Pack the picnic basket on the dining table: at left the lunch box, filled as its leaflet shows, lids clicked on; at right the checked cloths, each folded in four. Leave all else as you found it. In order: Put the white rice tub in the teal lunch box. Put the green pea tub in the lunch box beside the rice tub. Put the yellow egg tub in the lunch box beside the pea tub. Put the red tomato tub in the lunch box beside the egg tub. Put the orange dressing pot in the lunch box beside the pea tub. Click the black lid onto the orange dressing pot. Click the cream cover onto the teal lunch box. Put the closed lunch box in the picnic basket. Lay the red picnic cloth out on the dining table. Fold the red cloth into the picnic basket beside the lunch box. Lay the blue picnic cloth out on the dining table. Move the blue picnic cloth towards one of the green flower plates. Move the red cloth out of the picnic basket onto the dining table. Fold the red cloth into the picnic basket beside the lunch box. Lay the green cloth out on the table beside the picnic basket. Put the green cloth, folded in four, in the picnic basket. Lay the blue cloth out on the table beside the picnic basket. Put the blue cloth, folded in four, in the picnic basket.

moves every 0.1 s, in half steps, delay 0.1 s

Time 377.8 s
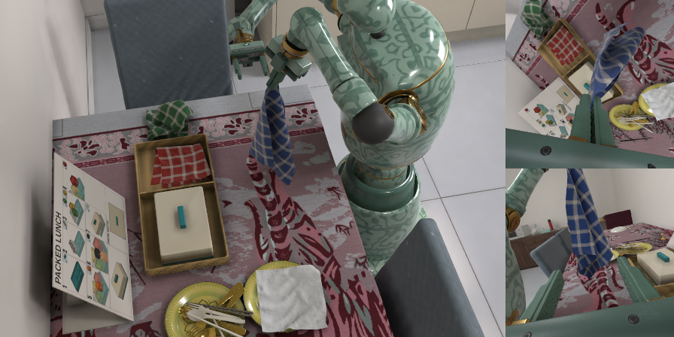C552 R499842608520499402402500480070e532827717 L511792548462593497571527435002e565759487

L502498500500472498500
L502498502500474500500
L500500500500472500500
L500500500500472500500
L502500500500472500500
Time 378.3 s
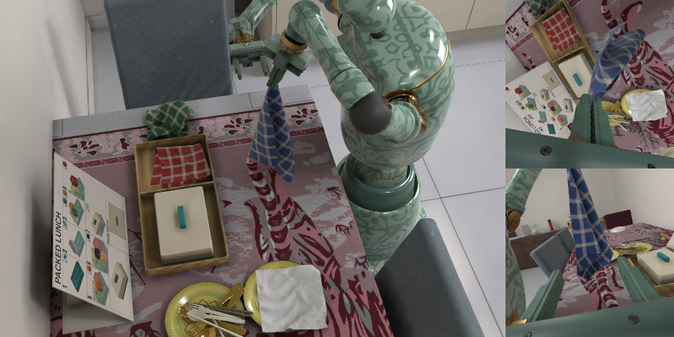C552 R499842608520499402402500480070e532827717 L510792548464593488585527455002e564756491

L502498500500472500500
L502498500500472500500
L500498500500472500500
L500500500500476500500e483502513
L502500500500478500500
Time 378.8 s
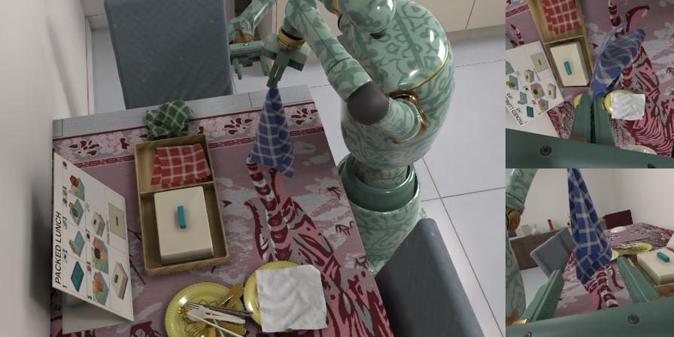C552 R499842608520499402402500480070e532827717 L511792548468593480594527477002e562754496

L502500500500482500500
L502498500500484500500
L502498500500488500500
L500500500500492500500
hold
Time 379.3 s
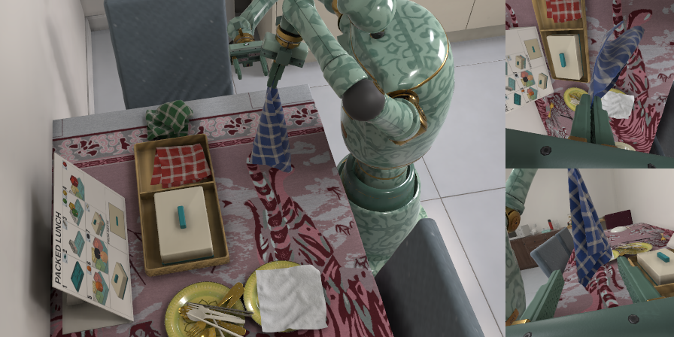C552 R499842608520499402402500480070e532827717 L511792548471593476596527490002e561754498

L502498500
hold
hold
hold
hold
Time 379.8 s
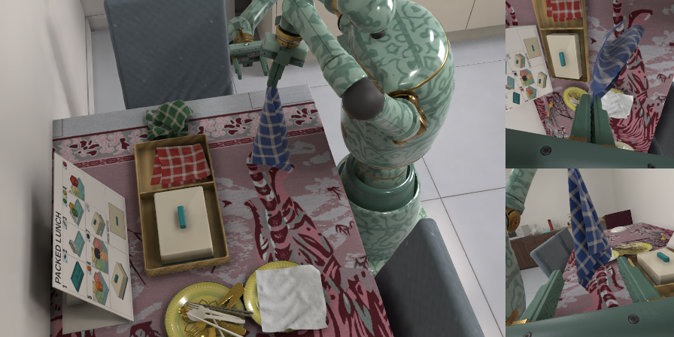C552 R499842608520499402402500480070e532827717 L511792548471593475596527490002e561754498

hold
hold
hold
hold
hold
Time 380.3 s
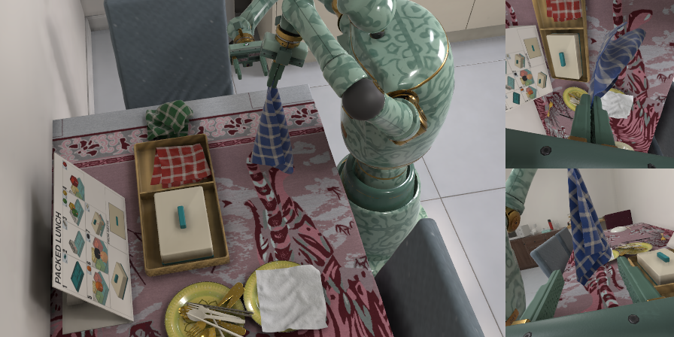C552 R499842608520499402402500480070e532827717 L511792548471593475596527490002e561754498

hold
hold
hold
hold
hold
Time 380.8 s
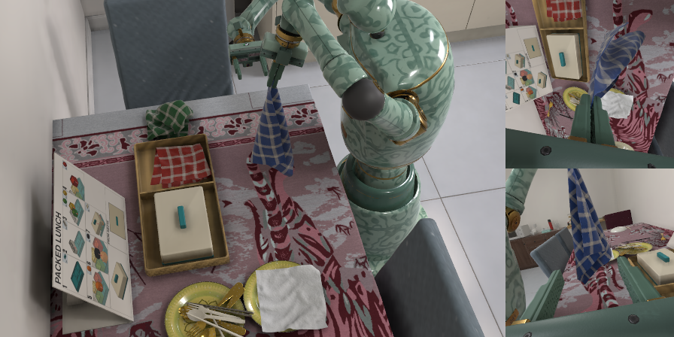C552 R499842608520499402402500480070e532827717 L511792548471593475596527490002e561754498

hold
hold
hold
hold
hold
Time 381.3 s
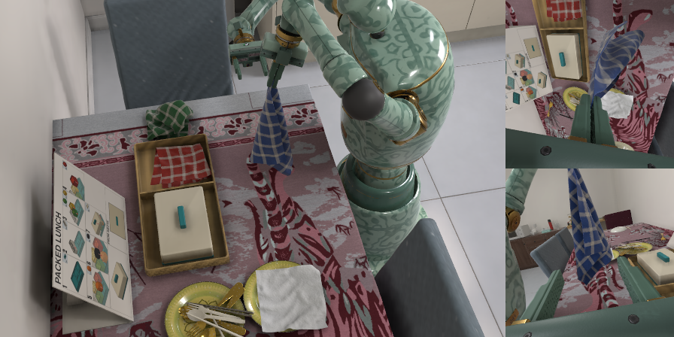C552 R499842608520499402402500480070e532827717 L511792548471593475596527490002e561754498

hold
hold
hold
hold
hold
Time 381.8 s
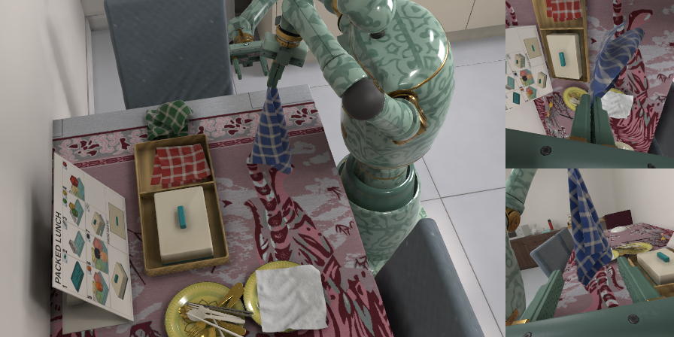C552 R499842608520499402402500480070e532827717 L511792548471593475596527490002e561754498

hold
hold
hold
hold
hold
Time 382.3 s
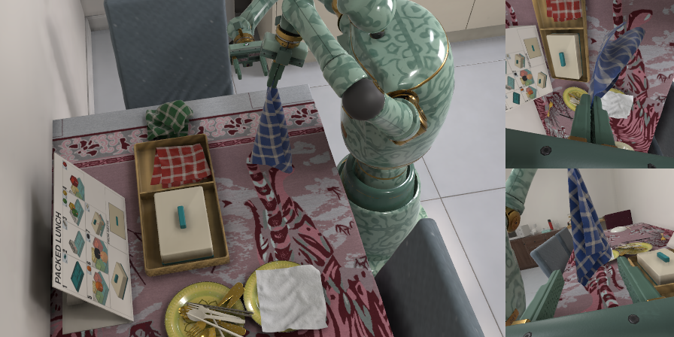C552 R499842608520499402402500480070e532827717 L511792548471593475596527490002e561754498

hold
hold
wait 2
R501500494500502500496 L502500500500498500500
R502502490500506500492 L502500500500494500500
R505504487500508500500 L500500500500492500500
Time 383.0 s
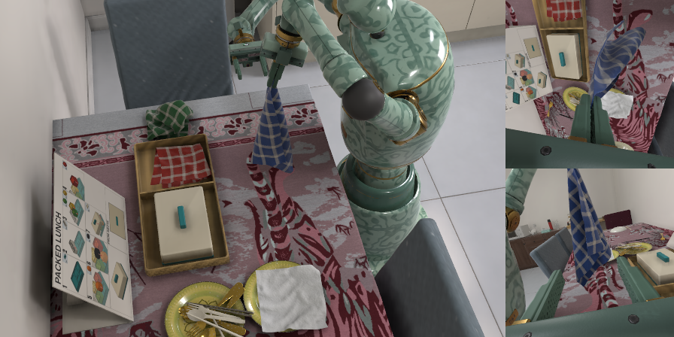C552 R499842607519500402402500481062e532827717 L511792548472593475596527491002e561753498

R506506483500510500496 L500498500500490500500
R507508475502512500500 L502498500500488500500
R506508471502514498495 L502498500500486500500
R507510465500516498500 L502500500500484500500
R510512463500518500496 L500500500500482498500
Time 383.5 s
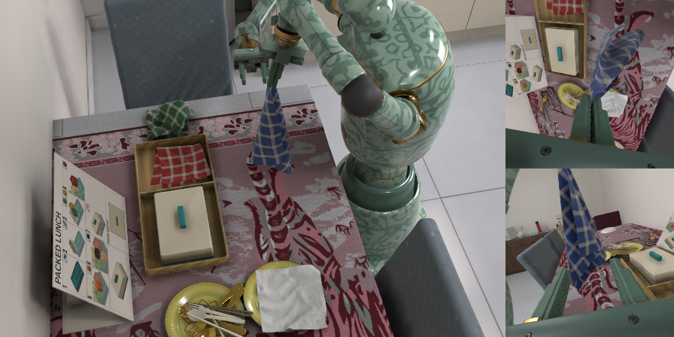C552 R500844601508500400400501492053e532830716 L511792548475593472596527501002e560753501

R510512461500520500500 L500500498500480498500
R508512461500520500496 L502498500500480500500
R508512461500520500500 L502498500500482502500
R510512463500520500500 L502500500500480500500
R509512467502518500500 L502500500500482500500
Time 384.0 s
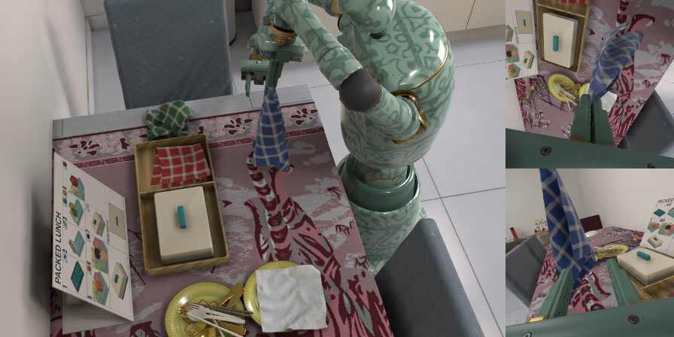C552 R502847590490500400400501510045e531840712 L511792548480593468595527518002e559752504

R508510471502516500500 L500498500500484500500
R507506475500512500500 L500498500500488500500
R507506479500510500500 L502500500500490500500
R505504485500508500500 L502500500500492500500
R502504488500506500500 L502500500500494500500
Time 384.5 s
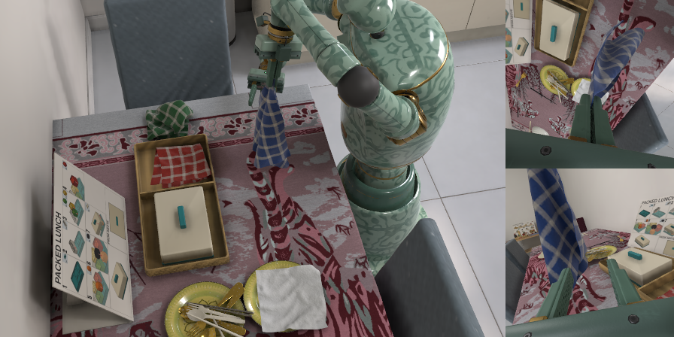C552 R504850583478500402402500522045e532849707 L511792548484593466592526530002e558751506

R501502494500504500500
hold
hold
L500498500
hold
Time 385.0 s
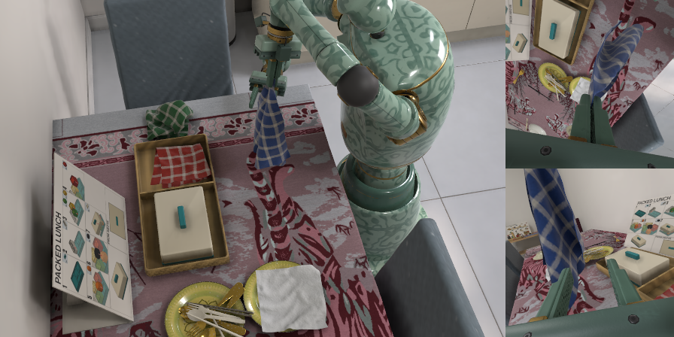C552 R504850582476500403403500524045e532850706 L511792548485593466591526531002e558751506

hold
hold
hold
hold
hold
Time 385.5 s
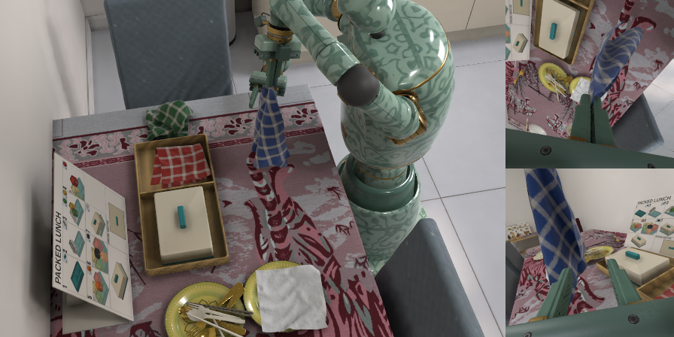C552 R504850582476500403403500524045e532850706 L511792548485593466591526531002e558751506

hold
hold
hold
hold
hold
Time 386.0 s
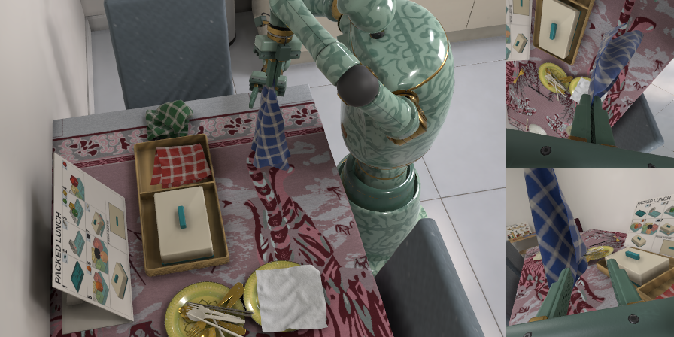C552 R504850582476500403403500524045e532850706 L511792548485593466591526531002e558751506

hold
R504500493500502500494
R507502485500506500489
R511506478500510500500
R514506470500514502496e516556463
R516508464500518502500
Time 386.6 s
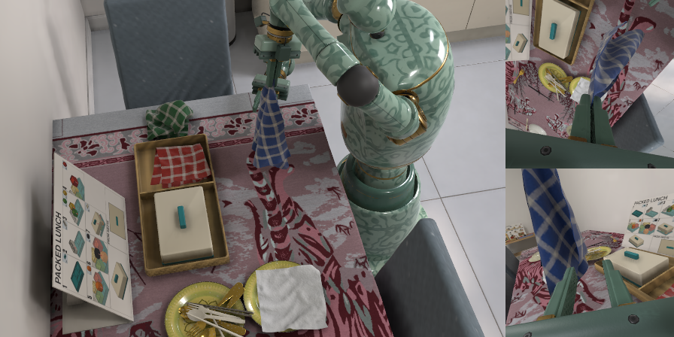C552 R505851577469500405405500531030e533858701 L511792548485593466591526531002e558751506

R515510458500520500500
R511506457500516500500
R507504458500514500500
R500504461500510500500
R494504462500506500497
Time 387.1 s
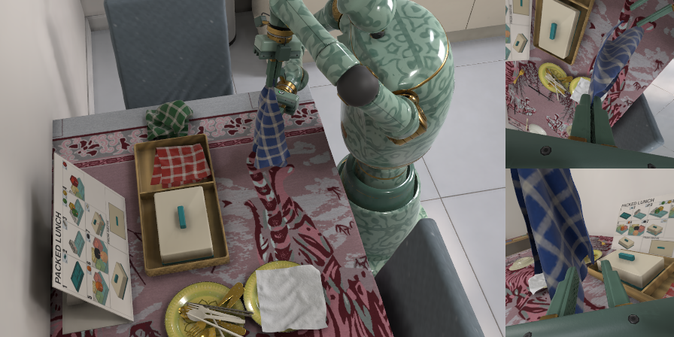C552 R507853566456500410410500544030e536872685 L511792548485593466591526531002e558751506

R489502465500502500497
R487500467
R486498470
R489498475
R492500482
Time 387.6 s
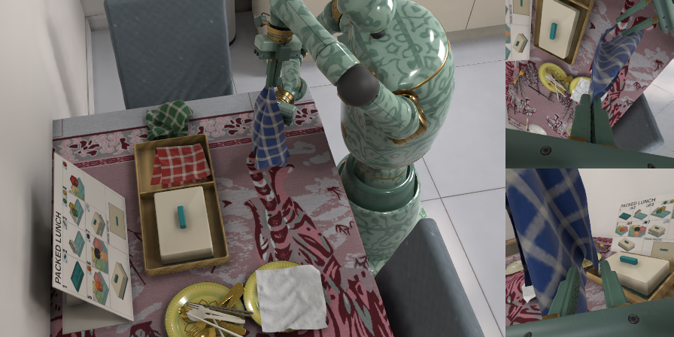C552 R504853558455499411411500545027e533874676 L511792548485593466591526531002e558751506

R494500489
R497500493
hold
hold
hold
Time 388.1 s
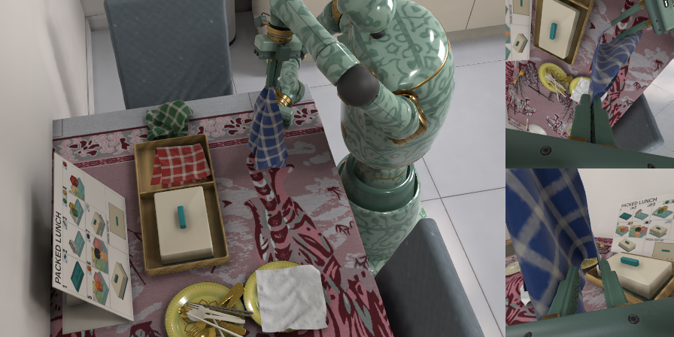C552 R503853556455500411411500545027e532874675 L511792548485593466591526531002e558751506

hold
hold
hold
hold
hold
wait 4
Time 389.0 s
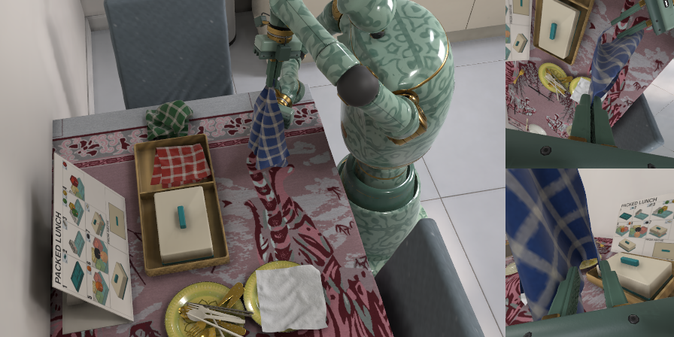C552 R503853556455500411411500545027e532874675 L511792548485593466591526531002e558751506

hold
R493498496500506500500
R483498492500510498500
R477498491500512498500
R479498492500512500500
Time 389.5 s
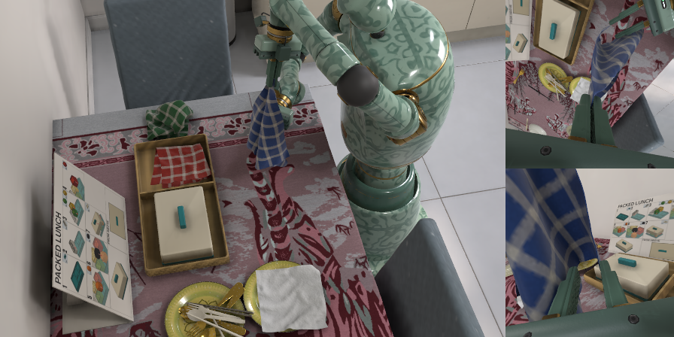C552 R500853555451500413413501549027e532875671 L511792548485593466591526531002e558751506

R489498496
hold
hold
R500500500
hold
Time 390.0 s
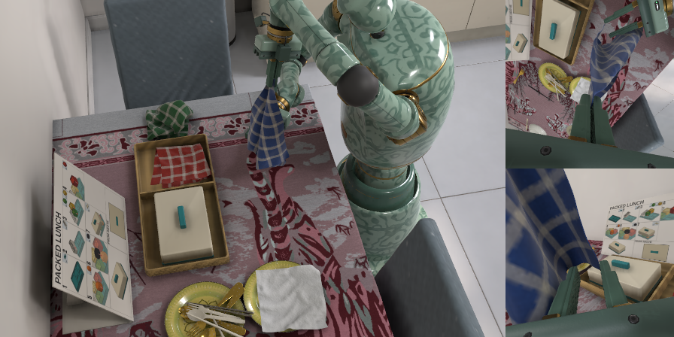C552 R498853554448500415415500552027e533876669 L511792548485593466591526531002e558751506

hold
hold
hold
hold
hold
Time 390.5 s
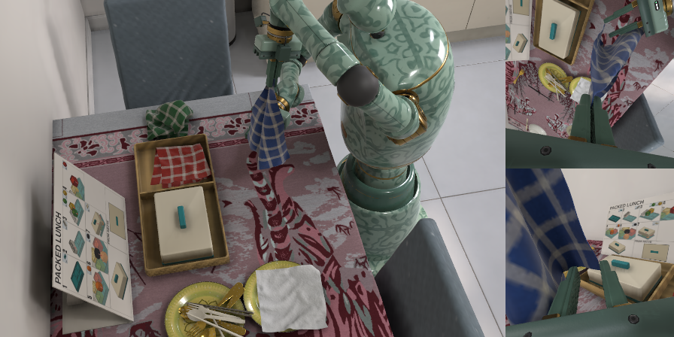C552 R498853554448500415415500552027e533876669 L511792548485593466591526531002e558751506

hold
hold
hold
hold
hold
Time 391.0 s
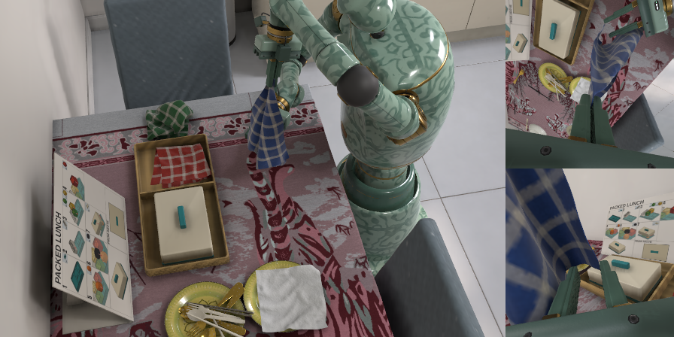C552 R498853554448500415415500552027e533876669 L511792548485593466591526531002e558751506

hold
hold
R502500502502502500510
R501498506
R498498512500500500519
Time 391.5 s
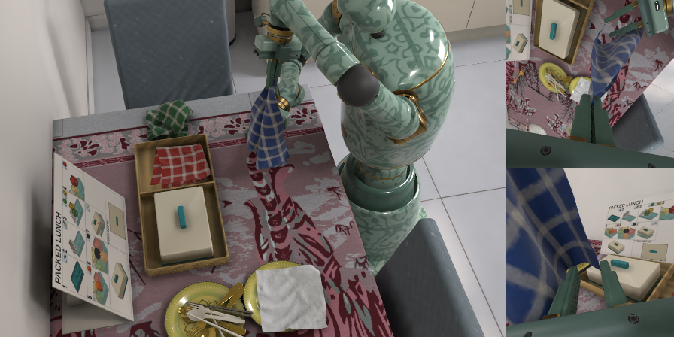C552 R498853555447501415415500553037e533876669 L511792548485593466591526531002e558751506

R497498516
R499498516
hold
hold
hold
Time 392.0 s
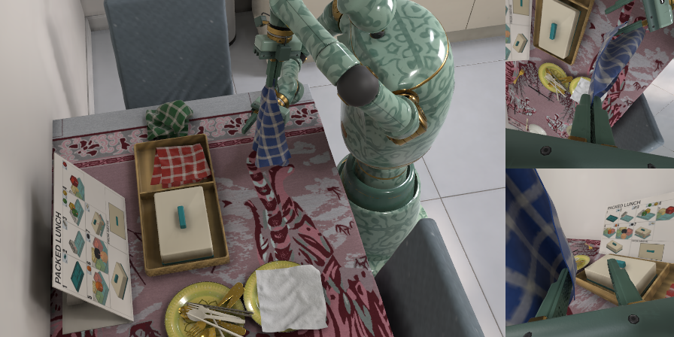C552 R497853557447500415415500553046e533875673 L511792548485593466591526531002e558751506

hold
hold
hold
hold
hold
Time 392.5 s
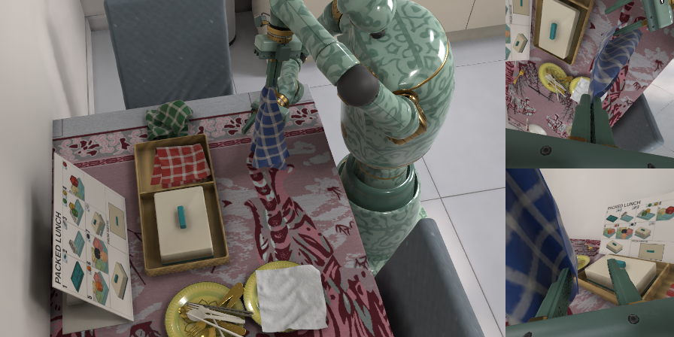C552 R497853557447500415415500553046e533875672 L511792548485593466591526531002e558751506

hold
hold
hold
hold
hold
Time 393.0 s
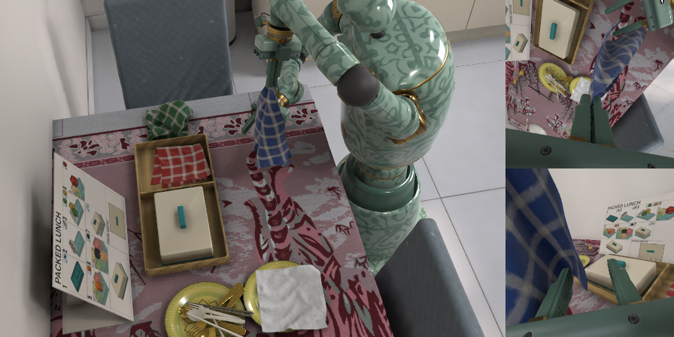C552 R497853557447500415415500553046e533875672 L511792548485593466591526531002e558751506

hold
hold
hold
hold
hold
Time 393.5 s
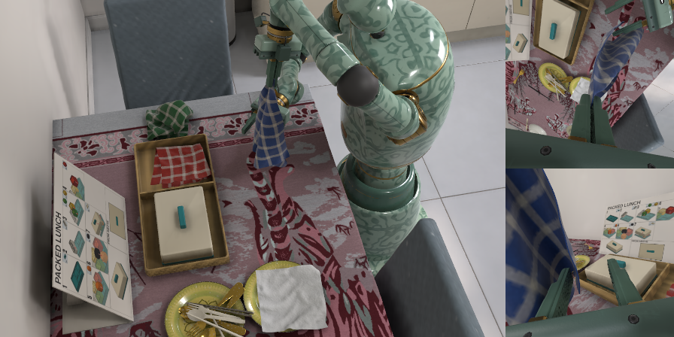C552 R497853557447500415415500553046e533875672 L511792548485593466591526531002e558751506

hold
hold
hold
hold
hold
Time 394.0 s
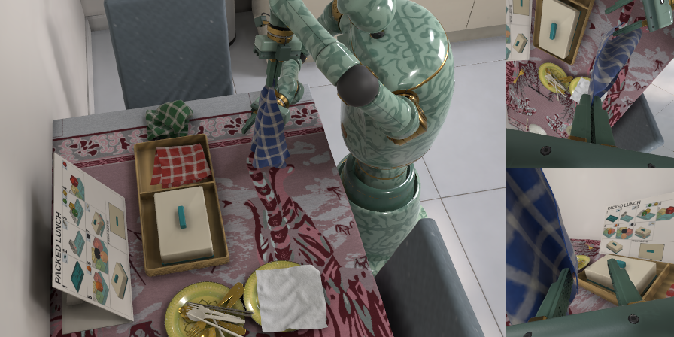C552 R497853557447500415415500553046e533875672 L511792548485593466591526531002e558751506

hold
hold
hold
hold
hold
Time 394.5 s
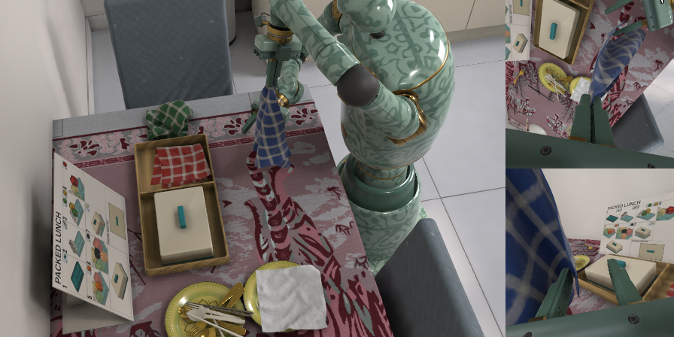C552 R497853557447500415415500553046e533875672 L511792548485593466591526531002e558751506

R502500500500500500490
R506500499500500500480
R508498500
R508498500500500500490
R506498499
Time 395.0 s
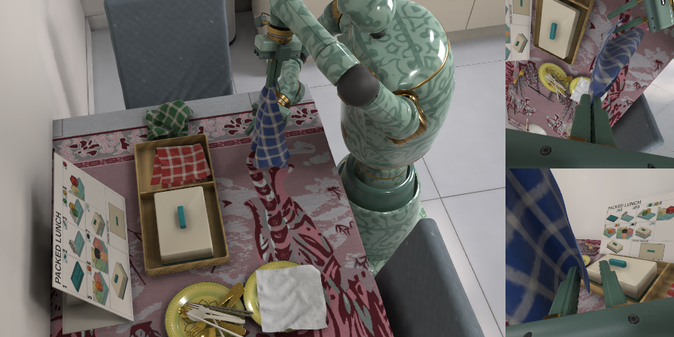C552 R499853557447500415415500553016e534876672 L511792548485593466591526531002e558751506

R506498499500500500492
R508498500
R508500500
hold
hold
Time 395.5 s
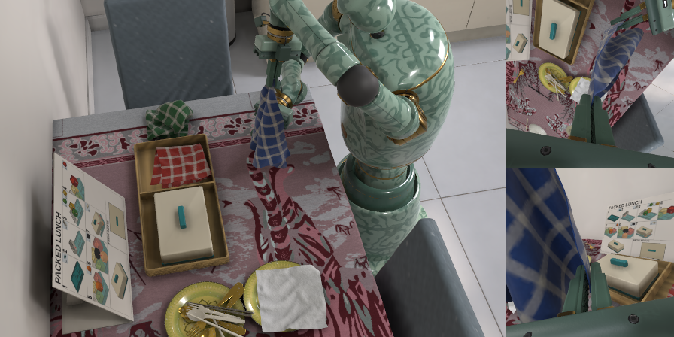C552 R500853557447500415415500553006e534876672 L511792548485593466591526531002e558751506

R502498500500500500494
hold
hold
R500500500
hold
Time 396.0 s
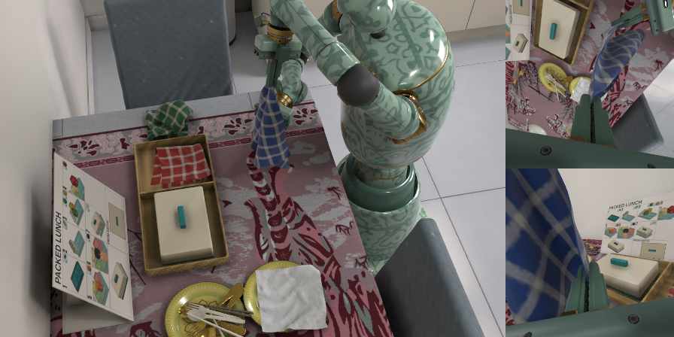C552 R500853557447500415415500553002e534876672 L511792548485593466591526531002e558751506

hold
hold
hold
hold
hold
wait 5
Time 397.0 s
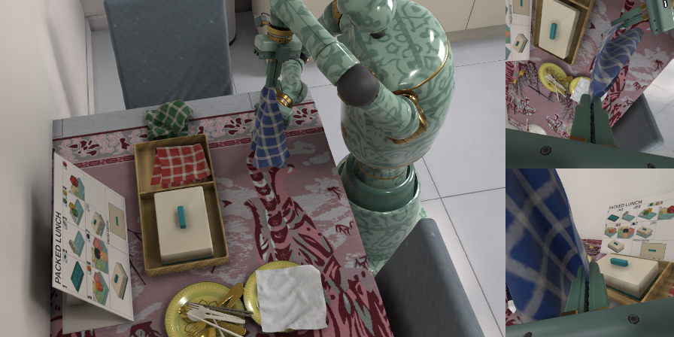C552 R500853557447500415415500553002e534876672 L511792548485593466591526531002e558751506

hold
hold
hold
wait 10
R501496504502498500500 L502500500502500500500
R502494509504496499500 L502500498504500499500
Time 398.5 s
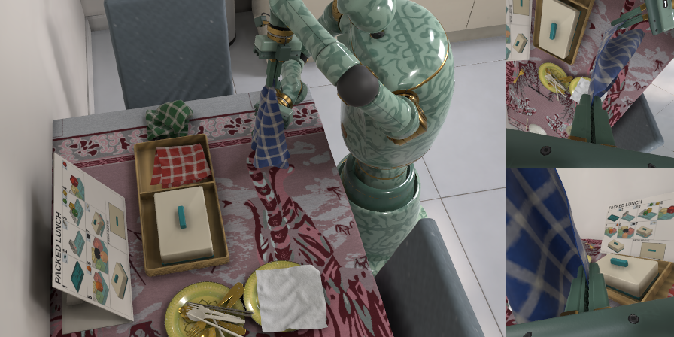C552 R500853557448501415415500552002e534876672 L511792548485593466591526531002e558751506

R501490513506492499500 L504498499506500499500
R503488517507490497500 L504498499506502499500
R503484523509488496500e463458537 L505498497509504498500
R504482529513484497500e458446544 L505500497511504498500
R503478533515480495500e450426553 L507500497513504499500
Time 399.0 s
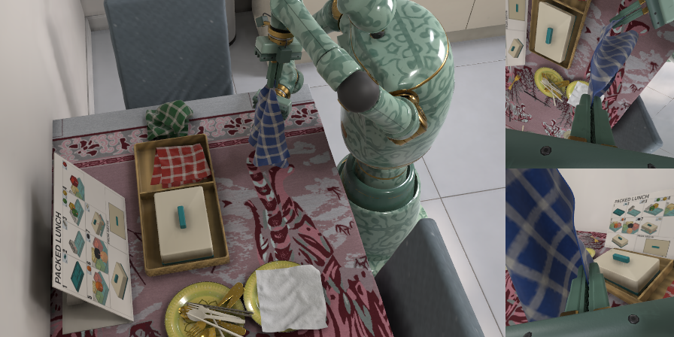C552 R501849563456509411410498544002e525866681 L511792547486595473592523531002e559753502

R505476536516478493500e451410557 L507500497515504497500
R506474538518478494500e455398558 L509498496515504497500
R506476538517480495500e464394554 L509500496515504497500
R507476536517480495500e473392550 L507502495515504497500
R506474538520480494500e482390545 L507504497513504497500
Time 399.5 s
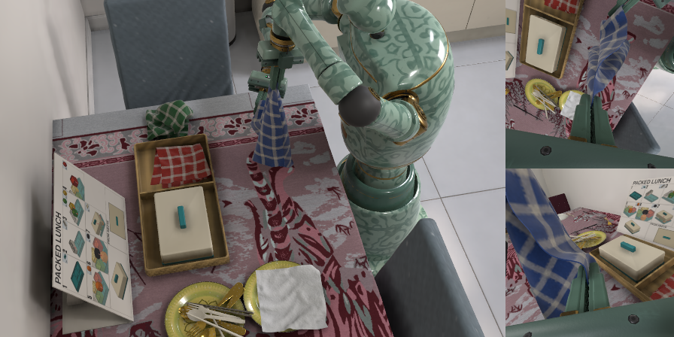C552 R502843573474525407403498526002e515841696 L513792546487598487594516530002e559758494

R507474536522480494500e488392536 L509506498513504497500
R509474537521482496500e496394530 L511508496513504497500
R509474535521484498500e503406525 L511510496513506499500
R509474535523484499500 L511514496513504499500
R511474533523484499500 L513514499511504496500
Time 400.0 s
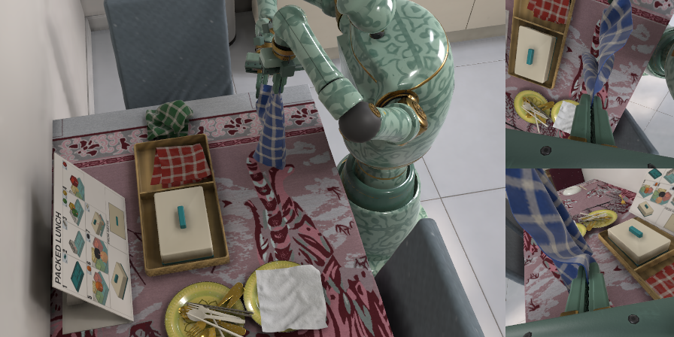C552 R504837583490544411401498511002e515815704 L515795545489599499596511527002e559763487

R511474533525484499500 L513516499511504496500
R511474533525484499500 L513518499511504498500
R512474531525484499500 L513518499511504498500
R514474530525486499500 L513520499511504498500
R515476528526488501500e495476493 L515522499511504496500
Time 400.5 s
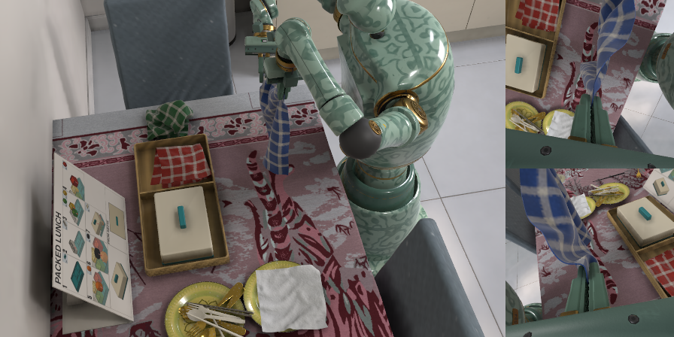C552 R507830592501562422400499497002e517804706 L518800545491599509597506524002e560770481

R515478526526488501500e491480486 L515524499509502498500
R513478523526488501500e488480481 L515526499509502498500
R514480521528490502500e483482476 L514530501509502498500
R514480519528490504500e481480472 L514532501509504498500
R515480517528492504500e481478472 L516534499507504497500
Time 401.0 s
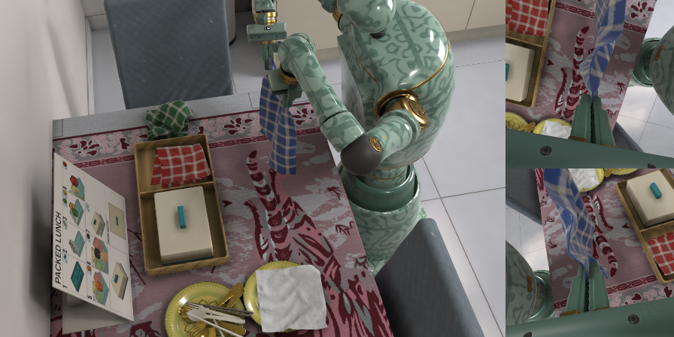C552 R511824598507579439401499488002e514799701 L522808545494598517597502522002e561777475

R515480517528492504500e482474468 L516534501506502499500
R513482517526492503500 L516530501506502499500
R511482515522494505500 L514526501506502499500
R510486510518496504500 L512522501504502499500
R509488508514496503500 L510518500504502499500
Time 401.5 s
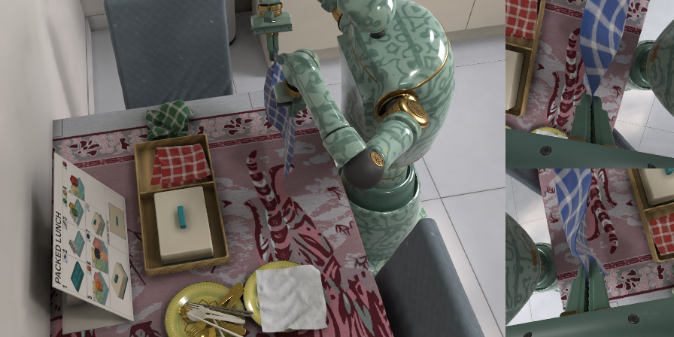C552 R514819602507590457402499483002e512791695 L526816545495597522598501520002e562783471

R507492508512496502500 L506512501
R505494505508498502500 L506508501
R503496503504498499500 L504504501
hold
hold
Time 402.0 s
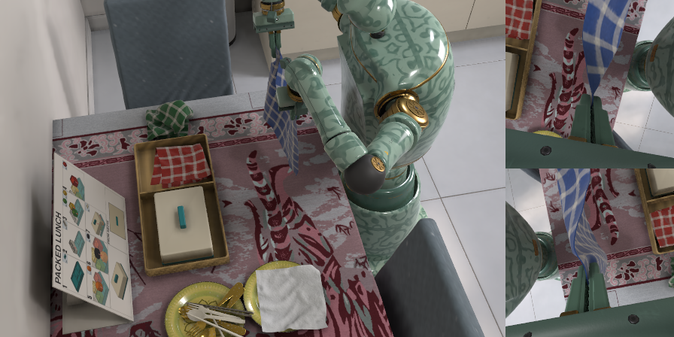C552 R515818604507593463402500480002e512788693 L527818545495597524598500520002e563785470

hold
hold
hold
hold
hold
